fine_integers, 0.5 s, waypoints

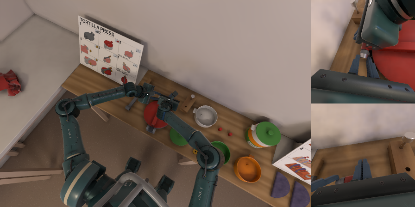R 626 88 37, 78 6 -62, 8 -100 1, 2. L 582 163 38, 46 -55 -70, -86 -8 -50, 21. Base. Camera 217 4 923, 33 16 -93, 47 -88 2
62554,8827,3688,-28039,-1110,-13481,238,58157,16332,3827,19431,-21038,11935,2070,0,0,0

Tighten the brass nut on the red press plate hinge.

62296,8814,4605,-28152,-1192,-13340,599,58222,16351,3769,19454,-21004,11950,0,-1,4,1
